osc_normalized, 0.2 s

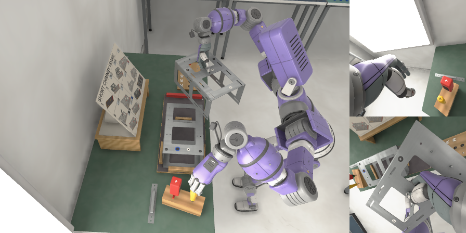R 438 -149 370, -49 79 -37, 28 -25 -92, 0, tips 17 60 117, 21 69 124, 4 67 125, -13 67 121. L 499 443 392, 0 0 -100, -71 -70 0, 40, tips 15 -19 124, 21 -75 125, 4 -74 126, -13 -75 121. Base. Camera 594 816 1211, 1 -62 -78, -100 -4 3

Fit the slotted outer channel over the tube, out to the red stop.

[0.110, 0.030, -0.019, 0.006, -0.009, -0.125, 1.00, 0.000, 0.000, 0.000, 0.000, 0.000, 0.000, 0.000, 0.000, 0.000, 0.000, 0.000, 0.000, 0.000, 0.000, 0.000, 0.000, 0.000, 0.000, 0.17, 0.000, 0.000, 0.000, 0.000, 0.000, 0.000, 0.000, 0.000, 0.000, 0.000, 0.000, 0.000, 0.000, 0.002, 0.000]
